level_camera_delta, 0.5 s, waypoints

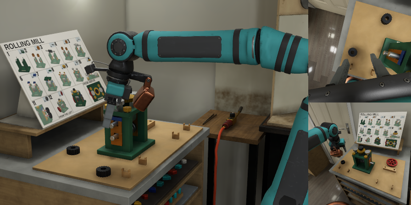R -138 410 1300, -26 96 2, -4 -3 100, 54. Camera 576, 0 27 96, 100 0 0

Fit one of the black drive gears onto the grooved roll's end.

R490611464496509512500
